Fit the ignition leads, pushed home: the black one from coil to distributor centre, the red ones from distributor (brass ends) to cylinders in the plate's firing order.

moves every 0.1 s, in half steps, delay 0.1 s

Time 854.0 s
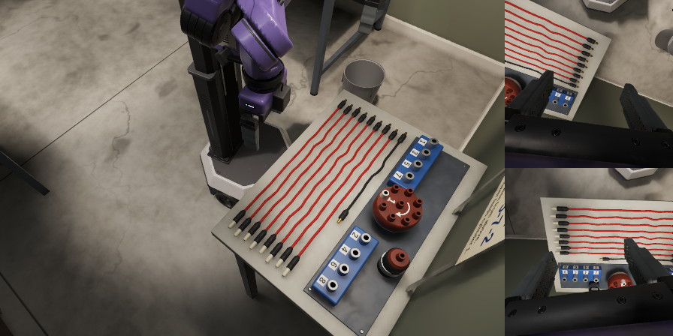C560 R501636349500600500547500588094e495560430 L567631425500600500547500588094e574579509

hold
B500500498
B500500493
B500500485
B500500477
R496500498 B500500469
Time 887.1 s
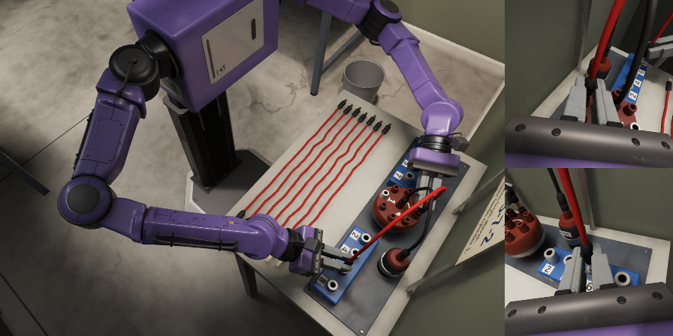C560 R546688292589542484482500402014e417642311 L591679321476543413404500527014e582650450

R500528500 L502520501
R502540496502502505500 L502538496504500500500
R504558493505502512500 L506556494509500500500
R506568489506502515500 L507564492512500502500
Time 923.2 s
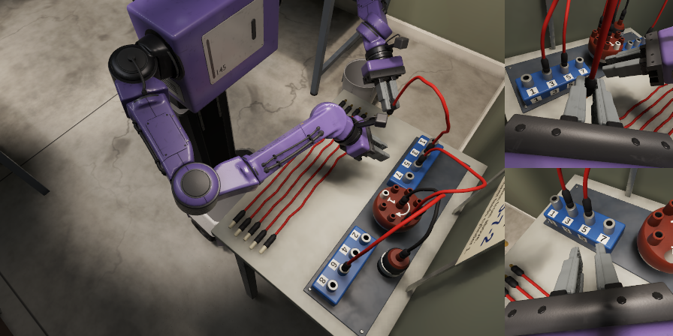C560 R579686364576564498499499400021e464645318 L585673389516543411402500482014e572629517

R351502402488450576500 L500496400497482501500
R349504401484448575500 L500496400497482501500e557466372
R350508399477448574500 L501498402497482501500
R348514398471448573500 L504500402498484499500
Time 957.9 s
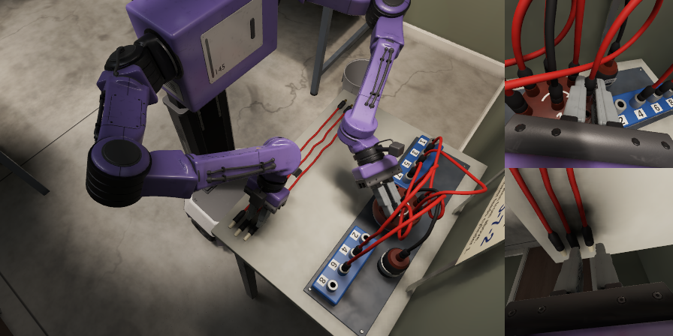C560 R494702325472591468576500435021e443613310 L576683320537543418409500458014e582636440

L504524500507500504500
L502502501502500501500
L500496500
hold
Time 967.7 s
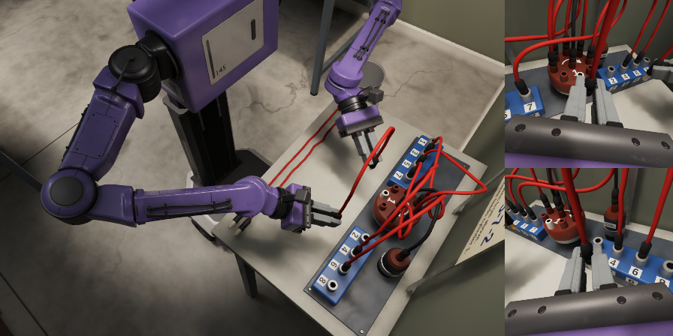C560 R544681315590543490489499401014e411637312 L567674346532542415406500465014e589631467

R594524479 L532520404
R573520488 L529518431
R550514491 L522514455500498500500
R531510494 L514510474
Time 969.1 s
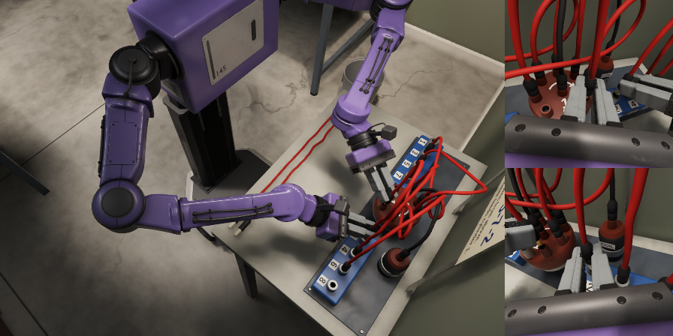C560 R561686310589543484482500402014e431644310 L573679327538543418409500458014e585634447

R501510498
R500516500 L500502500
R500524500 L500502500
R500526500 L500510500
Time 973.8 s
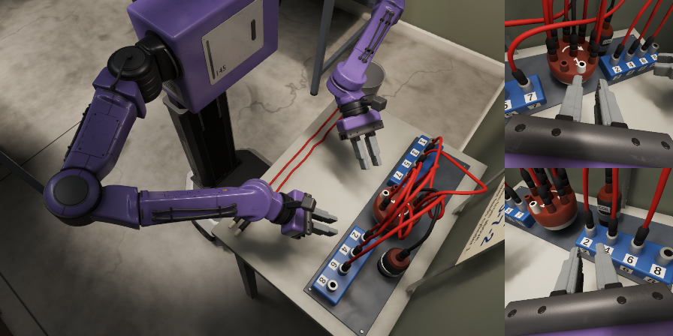C560 R538687314582557493492498400021e415634310 L566678352526557422405501470021e589629465

R409496521498456565500e484446505 L495510618563546514500e489440583
R404500525494450574500 L498514624574552511500e488446564
R401504530488444580500 L498518633580558508500
R399504531482442583500 L499522639585562503500
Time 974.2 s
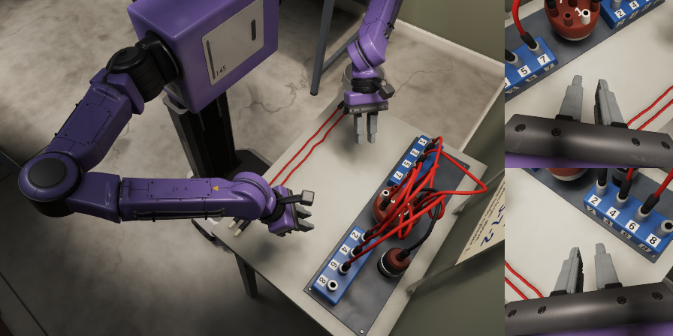C560 R523686318557582507515498401021e410623312 L566680371505582443400502494021e588619479

R400510527474442584500 L498528640587562495500
R398516524466444582500 L500534641586562488500
R399524522459444578500 L501540640584560480500
R400530520456446572500 L503546636581558474500
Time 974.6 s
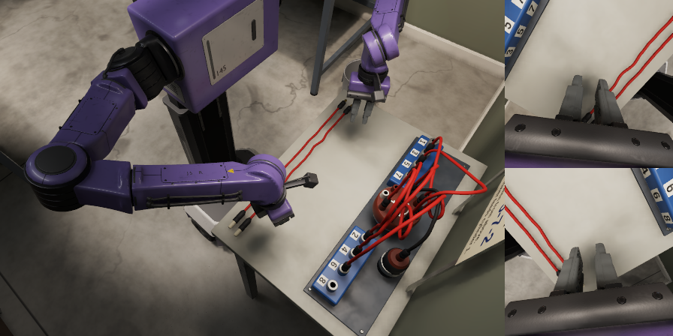C560 R508689323513599505546499411021e418615311 L566685393497599486404501529021e586612481

R408538518454450564500 L503554627572554469500
R419544515457456554500 L506560613563548468500
R435550510463466543500 L507560591549538472500
R450550507469474531500 L506558567536530476500
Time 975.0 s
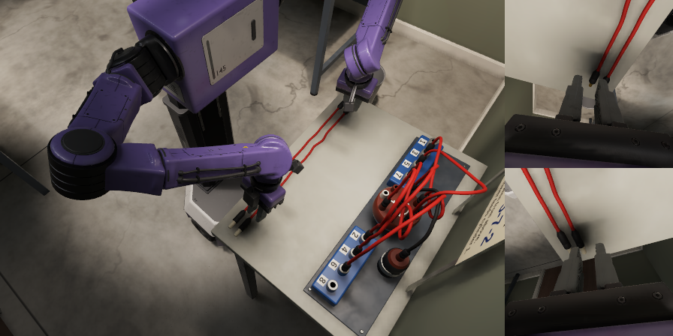C560 R495694326484597484567499426021e431606312 L567692411512597519415501553021e585605472

R468544505480482519500 L504548543523520483500
R482532504488490509500 L500536525
R492520502 L499520511
hold
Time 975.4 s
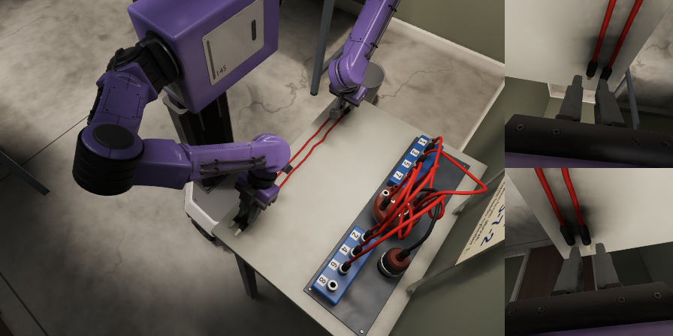C560 R488702327473591468576500435021e441604313 L568701420527591532423500564021e585604464

L499504502
hold
hold
hold
R498508499 L502508501
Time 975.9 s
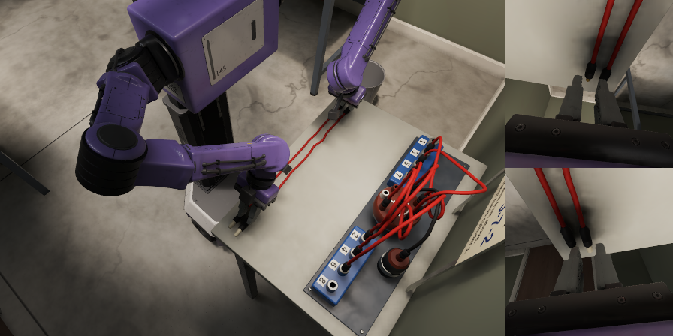C560 R488702327473591468576499435021e442605313 L567702420527591532423500564021e585604463

R498518499 L504518505
R496532495 L508534507
R495542493 L510544508
R493544492 L509546509500502500500
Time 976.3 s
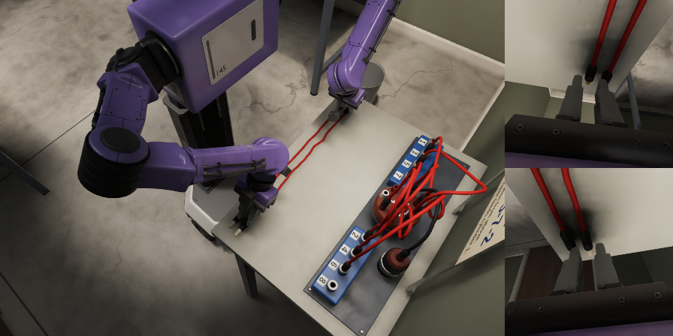C560 R488706326473591468576500435021e442606312 L568705421527591532423500564021e585605463

R493540492 L509542509
R492530493 L507530508
R494520494 L503520506500500500500
R497512496 L503512504
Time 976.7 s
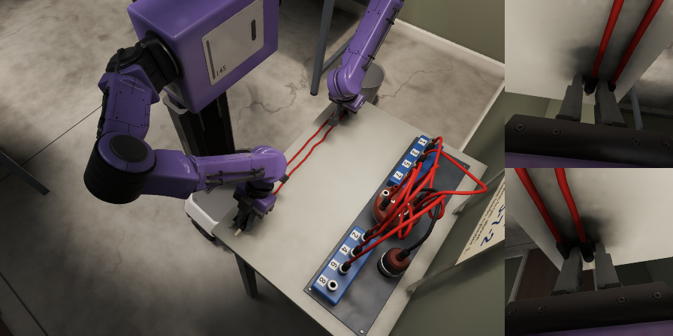C560 R486712325473591468576500435021e444610312 L569712422527591532424500565021e586609462

hold
hold
hold
R500500500500500500479 L500500500500500500479
hold
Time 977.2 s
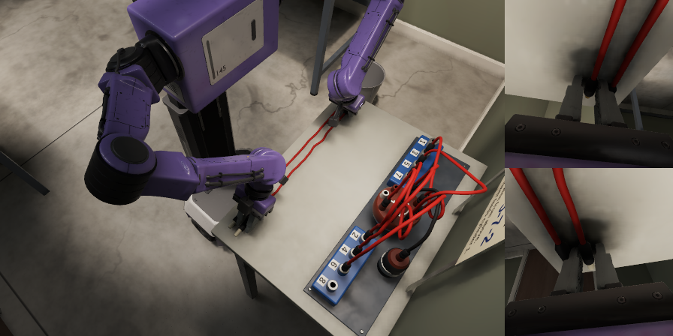C560 R486713325473591468576500435021e444610311 L570713422527591532424500565021e586610461

hold
hold
R500494500503500499500 L500494500499500502500
R502484501505500496500 L498484499495500504500
R504468502516500488500 L499468497486500513500
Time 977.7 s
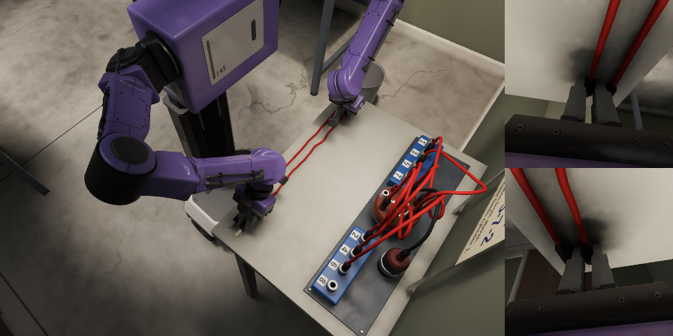C560 R486713325473591468576500435014e443610311 L570713422527591532424500565014e586610462

R507450504527500476500 L498450492471500523500
R512434507545500463500 L496434486455498537500
R520424509559502450500 L494424478439498549500
R528422511569502440500 L493420471430496557500
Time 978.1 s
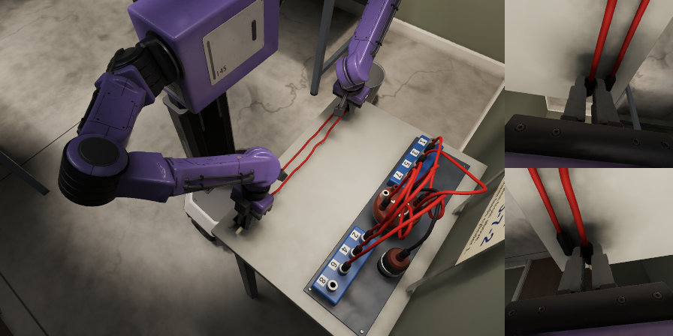C560 R487706325483596480576500435014e430609311 L570706421517596521424500565014e586608476

R535422510575504434500 L495422463422496562500
R544422508576506432500 L497422455418492562500
R548422504577510430500 L498424449416488561500
R556422499573516429500 L501424439415482558500
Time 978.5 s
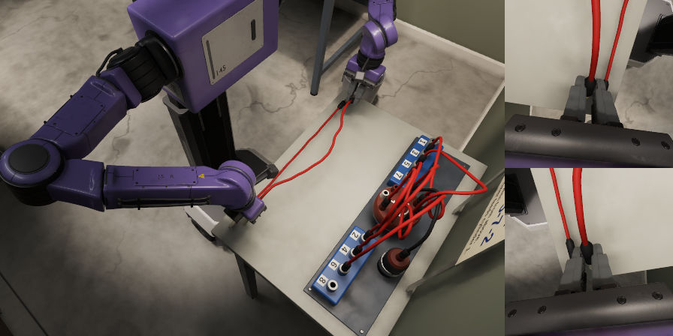C560 R492694327517597519575500433014e402619315 L568693416484597481422500563014e578620508

R559424492571526429500 L503424428417474555500
R562430475560538433500 L505428412422460546500
R565438452550554438500 L509438393430442537500
R555454441536558451500 L512452395445436525500
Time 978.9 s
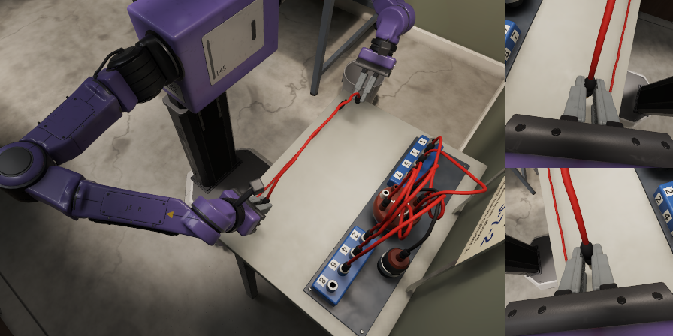C560 R501681326554569547566500425014e392626320 L568681405463570439415501553014e570631520

R539474446522550469500 L510470416465446515500
R521488457511536483500 L507484442480460507500
R516498467504528493500 L503494458489470503500
R514500471502524496500 L502498462495474502500
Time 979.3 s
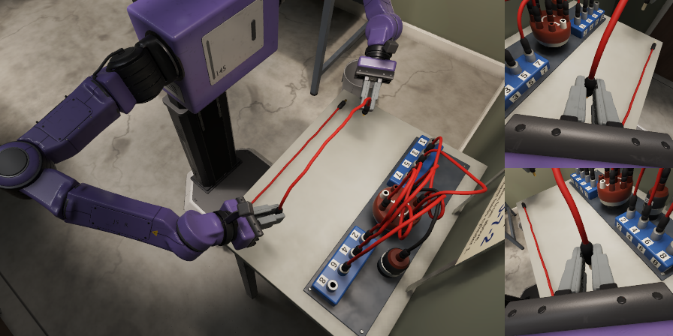C560 R509675318579548538543500410014e388629323 L570675391479549415403501525014e571630519

R513500473502522496500 L501498464496476500500
R511500472502522496500 L501496464496476500500
R511498472503522495500 L499494465495478502500
R511498472501522494500 L500494463495476502500
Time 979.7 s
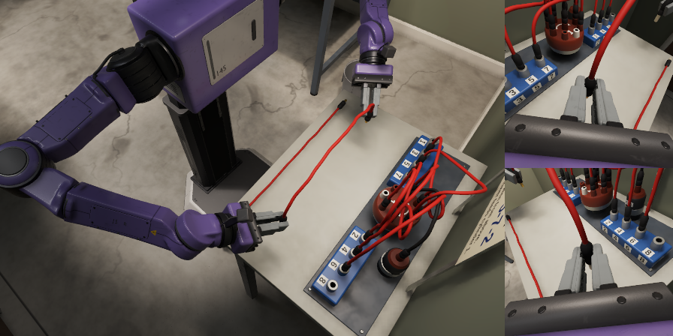C560 R511675313585546527531500405014e387630324 L570675385491546412401501511014e574627514

R516502463500526496500 L504494452496472503500
R520508452502530496500 L509494439496466500500
R524512440501536498500 L511490426494460499500
R525516434501538498500 L511490422493458501500
